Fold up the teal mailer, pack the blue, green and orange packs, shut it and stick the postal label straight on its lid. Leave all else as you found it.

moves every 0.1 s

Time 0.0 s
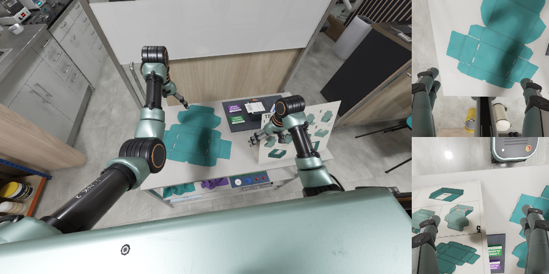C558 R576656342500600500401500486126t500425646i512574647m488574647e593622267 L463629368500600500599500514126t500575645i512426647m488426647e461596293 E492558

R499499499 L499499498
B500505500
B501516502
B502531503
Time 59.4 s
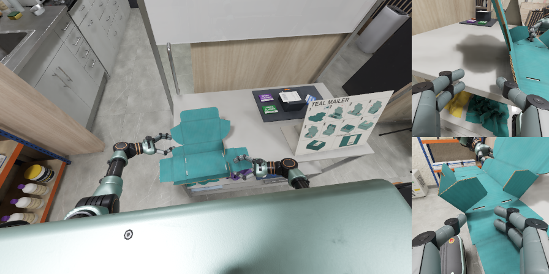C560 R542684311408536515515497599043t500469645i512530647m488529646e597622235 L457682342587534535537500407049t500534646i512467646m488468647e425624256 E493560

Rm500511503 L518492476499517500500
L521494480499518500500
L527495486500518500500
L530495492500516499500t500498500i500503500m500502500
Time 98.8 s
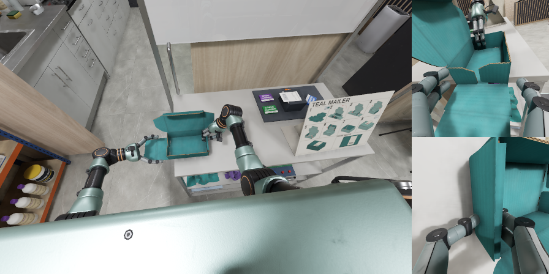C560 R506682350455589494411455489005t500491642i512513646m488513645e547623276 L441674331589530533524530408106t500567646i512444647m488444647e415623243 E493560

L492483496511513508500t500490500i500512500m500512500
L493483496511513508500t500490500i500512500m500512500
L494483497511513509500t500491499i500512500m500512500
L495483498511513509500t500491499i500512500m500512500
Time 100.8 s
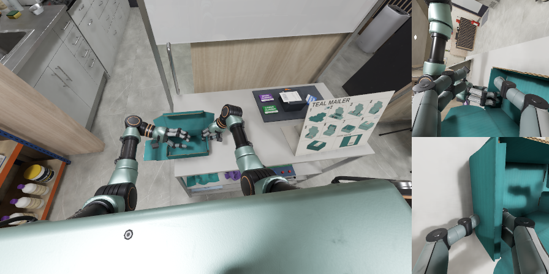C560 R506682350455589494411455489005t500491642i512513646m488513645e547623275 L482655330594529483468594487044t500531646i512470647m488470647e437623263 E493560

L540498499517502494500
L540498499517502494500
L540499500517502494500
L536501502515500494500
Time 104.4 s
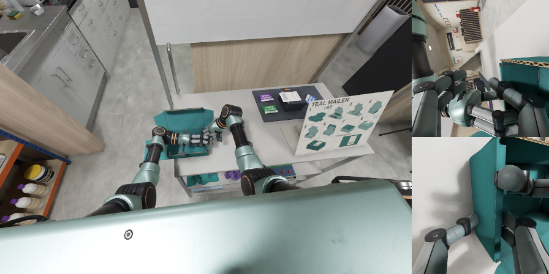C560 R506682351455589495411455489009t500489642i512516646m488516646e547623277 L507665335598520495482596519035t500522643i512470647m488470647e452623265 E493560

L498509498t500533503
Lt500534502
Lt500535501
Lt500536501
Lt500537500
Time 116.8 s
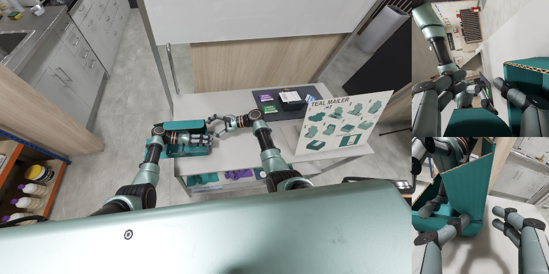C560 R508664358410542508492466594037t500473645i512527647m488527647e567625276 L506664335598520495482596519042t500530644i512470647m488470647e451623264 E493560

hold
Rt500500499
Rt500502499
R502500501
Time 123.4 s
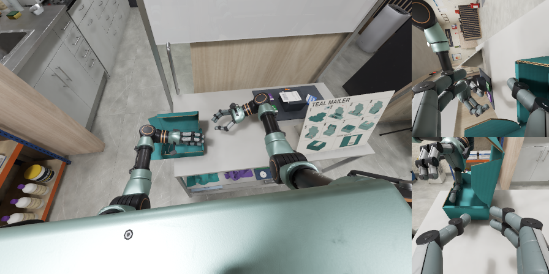C560 R517657358415550485481496598030t500476645i512523646m488523646e570618287 L495656332598521499479596517064t500552645i512470647m488470647e447626255 E493560

R496501488513488498500 L455491489495498495500t500490500i500501499m500501499
R496501488514488498500 L460495488490495490500i500495500m500495500
R497501487514488498500 L463498487487494488500t500486500
R497501487513488498500 L464499487487494488500t500496500i500499500m500499500
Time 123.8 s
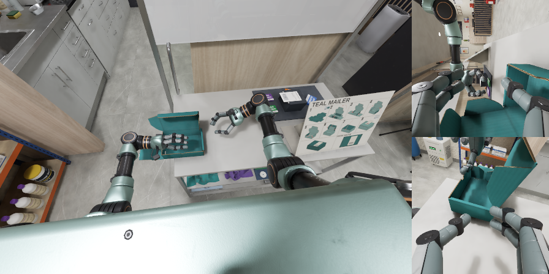C560 R516658353419556481463477590030t500476645i512523646m488523646e569620285 L478654327600508504492600501058t500541645i512466647m488466647e434627250 E493560

R497501488513488498500 L465499487487494488500t500491499i500507498m500507498
R497501488514488498500 L465499487486494488500t500499500i500499500m500499500
R497501488514488498500 L465499487487493488500t500497500
R497501488513488497500 L467500486487493488500
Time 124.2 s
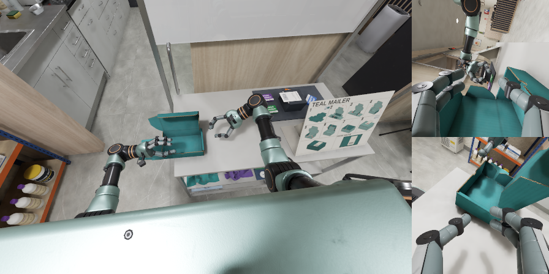C560 R515659348425563479447462576030t500476645i512523646m488523646e567622281 L462653322599492514511598481054t500538645i512466646m488466647e425627244 E493560

R497501488513488497500 L474502483486493488500
R496502488513488498500t500499500 L482503482487494488500
R496502489514487498500t500503500i500498500m500498500 L489505482487493488500
R496502491513488498500t500501500i500499500m500499500 L496505484487493488500
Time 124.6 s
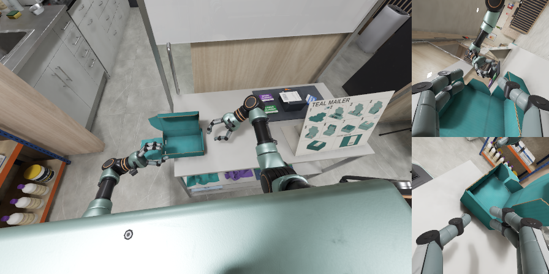C560 R513660344431569479434450556028t500477645i512522646m488522646e563624277 L455654316594479527530589465055t500537645i512465647m488465647e421627236 E493560

R495502493513488498500t500503500i500498500m500498500 L500506484486493488500
R495502493514488498500t500499500i500500501m500500501 L502506483486492488500
R494502493514488498500 L504507482487492489500
R494502494513488498500i500501500 L506508480487493488500
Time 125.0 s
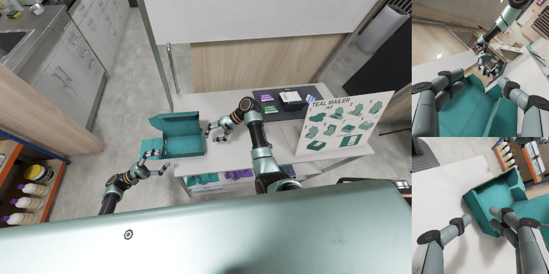C560 R511662341436575482424443532028t500477645i512522647m488522647e559625273 L456657309586470542549573453055t500537645i512465647m488465647e424627224 E493560

R494501495513488498500 L506508481487493488500
R494502495513488498500m500500499 L506508481486492489500
R494503494514488498500 L506507481486492489500
R494503495514488498500 L506507481487493489500
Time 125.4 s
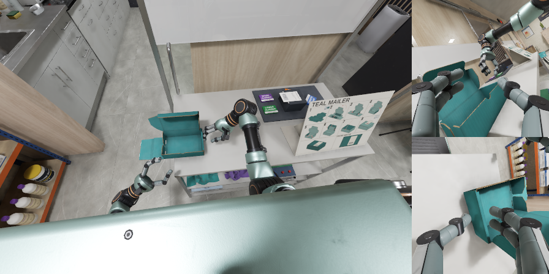C560 R508663339441580487419442506029t500477645i512522647m488522646e554626269 L458661301574466558566553446055t500537645i512465647m488465647e429627212 E493560

R493503494514488498500 L506508481487493488500
R494502495512489498500 L506507481487492488500
R497501497507493498500 L506507481487492489500
R499500499503498499500 L507507481487493489500
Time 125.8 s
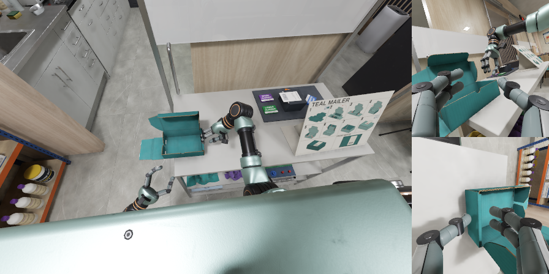C560 R506664338445583491418444487029t500477645i512522647m488522646e549627266 L460664294561468572579529446055t500537645i512465647m488465647e435624202 E493560

L507507481487493489500
L506507482486493489500
L506507481486493489500
L506507481487493489500
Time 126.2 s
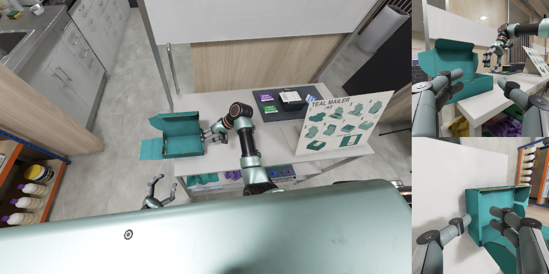C560 R506664338445583492418444487029t500477645i512522647m488522646e548627265 L462668287548475584587504452055t500537645i512465647m488465647e442620191 E493560

L506507481487492488500
L506506482487492488500
L506507481486492489500
L506506483488493490500
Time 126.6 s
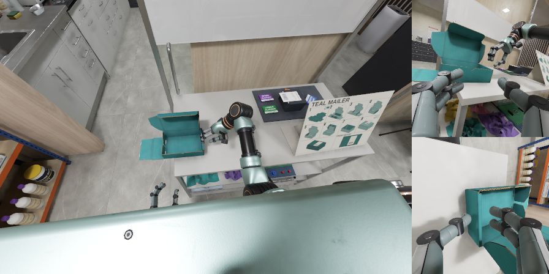C560 R506664338445583492418444487029t500477645i512522647m488522646e548627265 L464671279534485593591480464055t500537645i512465647m488465647e449614182 E493560

L504503489493496494500
L501501496497499498500
hold
hold
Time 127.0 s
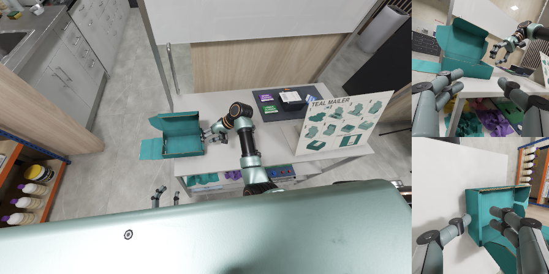C560 R506664339445583492418444487029t500477645i512522647m488522646e548627266 L465672278531489594591475467055t500537645i512465647m488465647e452612180 E493560

hold
hold
R501499498
R501498498
hold
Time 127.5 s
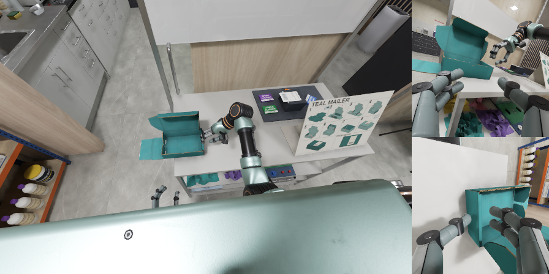C560 R506664338445583492418444487029t500477645i512522647m488522646e548627265 L465672278531489594591475467055t500537645i512465647m488465647e452612180 E493560

R501499499
hold
hold
R491505499499503506500
R483512498499505511500t500499500
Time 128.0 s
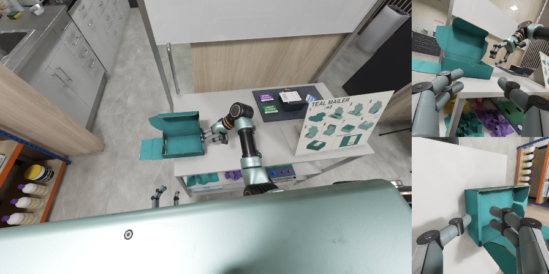C560 R505665338442581492419442489029t500476645i512522647m488522646e549627265 L465672278531489594591475467055t500537645i512465647m488465647e452612180 E493560

R487518498499504508500t500503500i500497500m500498500
R494522499t500502500i500499500m500499500
R499523500t500503499i500497499m500497499
R500523499t500500501i500501500m500500501
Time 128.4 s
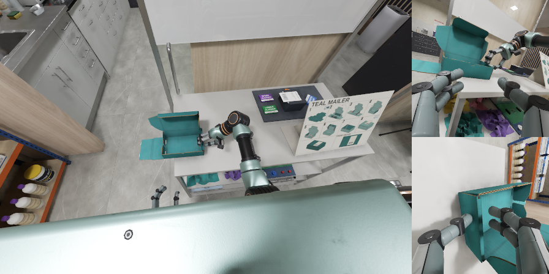C560 R501674338437577493423436492025t500478645i512521646m488521646e550628263 L465672278531489594591475467055t500537645i512465647m488465647e452612180 E493560

R500513499i500501500
R500504499t500499501m500501501
hold
Rt500505500i500496501m500495500
Rt500506500m500494500
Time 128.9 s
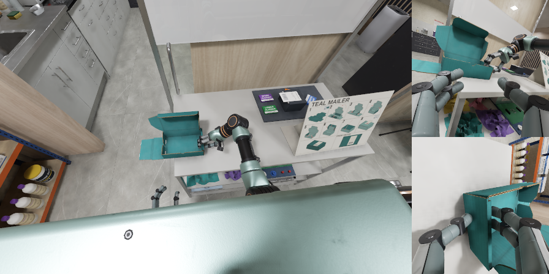C560 R501677338437577493423436492025t500479646i512521647m488520647e550628263 L465672278531489594591475467055t500537645i512465647m488465647e452612180 E493560

Ri500495500m500494500
Rt500506500i500494500m500494500
Rt500506500i500494500m500494500
Rt500501500i500494500m500498500
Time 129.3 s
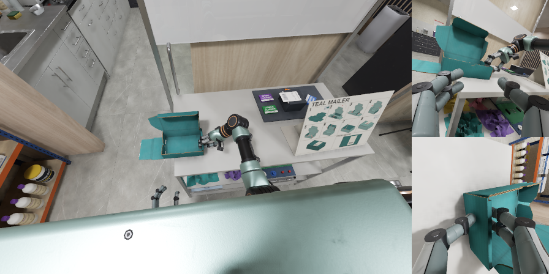C560 R501677338437577493423436492013t500485647i512515648m488515648e550628263 L465672278531489594591475467055t500537645i512465647m488465647e452612180 E493560

Rt500504498i500497498m500496498
Rt500509496i500494497m500492497
Rt500514494i500491496m500489496
Rt500514494i500490496m500489496
Rt500514494i500490496
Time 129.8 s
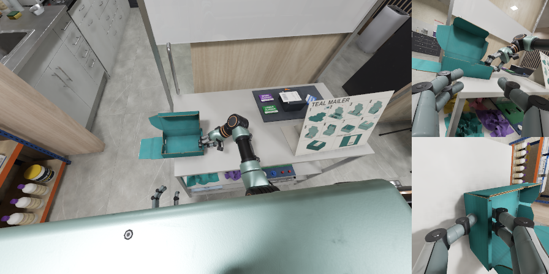C560 R501677338437577493423436492010t500486645i512514647m488513647e550628263 L465672278531489594591475467055t500537645i512465647m488465647e452612180 E493560

hold
hold
hold
R502499498
R507499494
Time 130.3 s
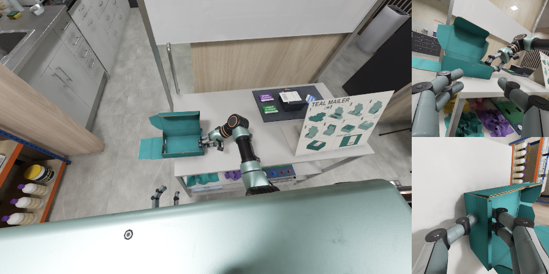C560 R501677337437577493423436492010t500486645i512513646m488513647e550628263 L465672278531489594591475467055t500537645i512465647m488465647e452612180 E493560

R514500489
R524500482
R531499477500499501500
R533499475
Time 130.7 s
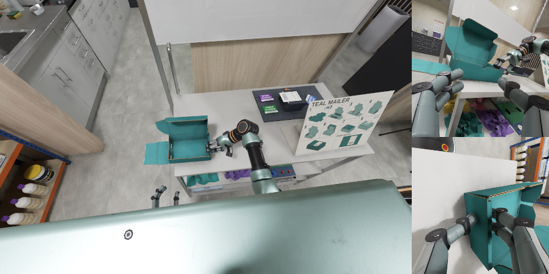C560 R512677330436577493424436492010t500487645i512513646m488513647e558630256 L465672278531489594591475467055t500537645i512465647m488465647e452612180 E493560

R533499476
R533500475
R533500475500499500500
R533499475
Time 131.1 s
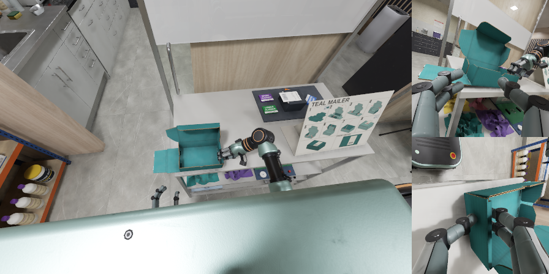C560 R524677321437577493424436491009t500487645i512513646m488513647e572630246 L465672278531489594591475467055t500537645i512465647m488465647e452612180 E493560

R532499476m500489496
R525500481
R519500486t500510496i500493497m500492496
R509499493t500503499i500498499m500497499
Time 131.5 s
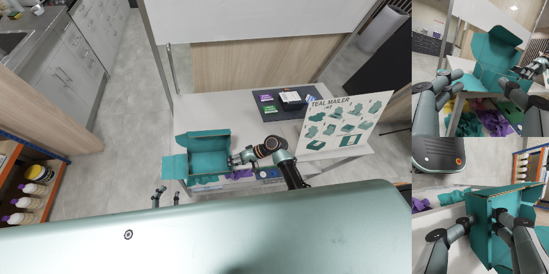C560 R536677312437577493423436491010t500486645i512513646m488513647e586627239 L464672278531489594591475467055t500537645i512465647m488465647e451612180 E493560

Rt500499500i500501500m500501500
Rt500498500i500502500m500502500
Rt500497500i500503500m500503500
Rt500496500i500504500m500504500
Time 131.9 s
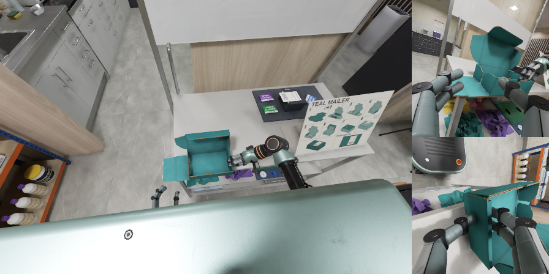C560 R536677312437577493424436491015t500484645i512516647m488516647e588626238 L465672278531489594591475467055t500537645i512465647m488465647e452612180 E493560

Rt500492500i500507500m500508499
Rt500494500i500505500m500505499
Rt500497500i500503500
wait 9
R500500500
hold
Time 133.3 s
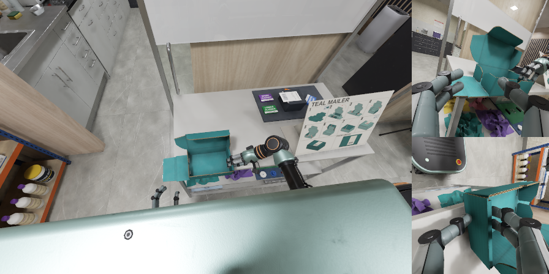C560 R536677312436577493424436491027t500477646i512522647m488522646e588626238 L465672278531489594591475467055t500537645i512465647m488465647e452612180 E493560

hold
hold
R502480500 L503514495
R503463499t500504500i500496500m500496500 L506530492
R499467498497505500500t500505500i500495500 L506536493500499500500
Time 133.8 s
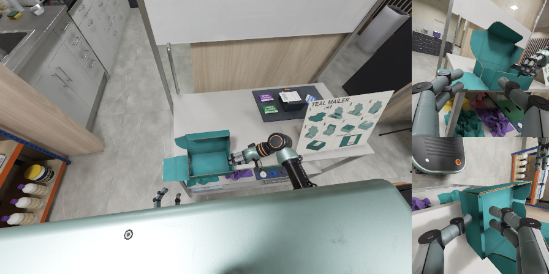C560 R537672312437577493424436491027t500478646i512522647m488522646e591625239 L466676276531489594591475467055t500537645i512465647m488465647e452615184 E493560

R493479497495511501500t500505500i500495500m500496500 L505536496
R489488497494514501500t500505500i500495500m500496500 L502535504500500500500
R487491497493516501500t500505500i500495500m500496500 L499533511
R486492497493516500500t500505500i500495500m500496500 L498520509
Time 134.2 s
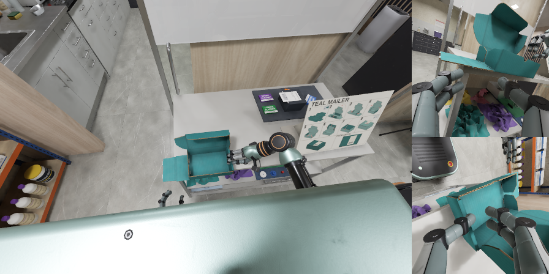C560 R534664311435576498424436508015t500484646i512516647m488517646e591625235 L467692277530488595591475468055t500537645i512465647m488465647e450624200 E493560

R486492497493516500500t500504500i500495500m500496500
R487492497493516501500m500496500
R488492496493516501500t500502499i500498499m500499500
R487494498493516500500t500506497i500496498m500496498
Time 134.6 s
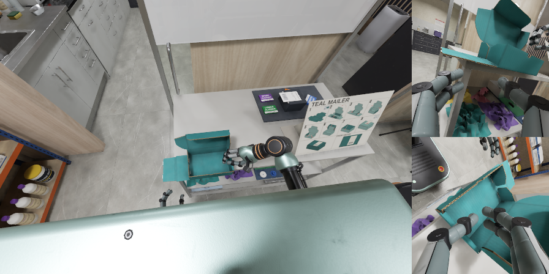C560 R528660310435576506430438536006t500489645i512510647m488512646e585626230 L467695278530488595591475468055t500537645i512465647m488465647e450625203 E493560

R486498500493516500500t500501500i500499500m500498500
R480506505493515500500t500499501
R473513509493515500500i500501501
R470519513493516500500
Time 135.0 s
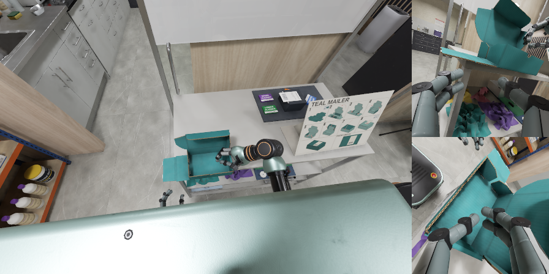C560 R521661311437577512440442555003t500490645i512509646m488510646e567628227 L467695278530488595591475468055t500537645i512465647m488465647e450625203 E493560

R472521513493516500500
R484512507496509500500
R495503502
R501500500
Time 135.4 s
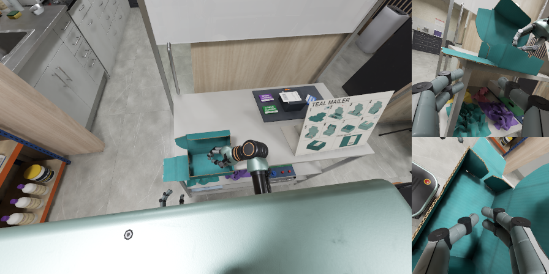C560 R512668316440578517451447569004t500489645i512510646m488510646e554628227 L467695278530488595591475468055t500537645i512465647m488465647e451625202 E493560

L501499500
hold
hold
L500500500
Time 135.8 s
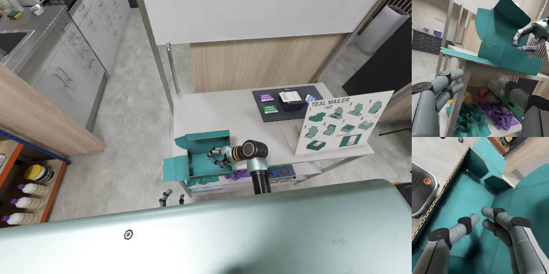C560 R512668316440578517451447569004t500489645i512510646m488510646e553628227 L467695278530488595591475468055t500537645i512465647m488465647e450625202 E493560

L500500500
hold
hold
R499513500
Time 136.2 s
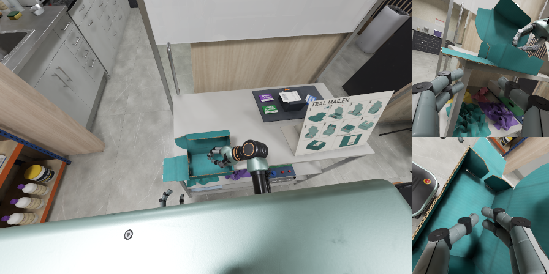C560 R512669316440578517451447569004t500489645i512510647m488510646e553628227 L467695278530488595591475468055t500537645i512465647m488465647e450625203 E493560

R498527501 L500500502
R497533502 L499500508
R498532502 L498501516
R499523501 L498501520
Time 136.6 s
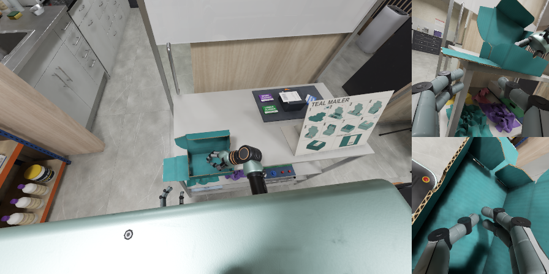C560 R511683316439578516450447569004t500489645i512510647m488510646e554628228 L466696283530488595591475467055t500537645i512465647m488465647e450626205 E493560

R500514500 L498501520
R500509499 L498501519
R500508499 L498501517
R500506500t500494502 L497497512499500504500
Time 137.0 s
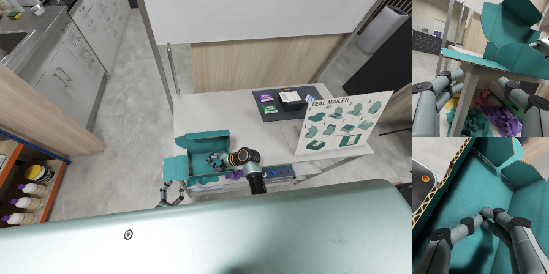C560 R511685317439578517451447569000t500495642i512510647m488510646e555628229 L465696290530488594591475467055t500537645i512465647m488465647e449628211 E493560

Rt500492504 L497494505499500509500
Rt500490505 L498493500499500511500
Rt500488505 L498492499499500511500
Rt500487506 L498490500500499513500
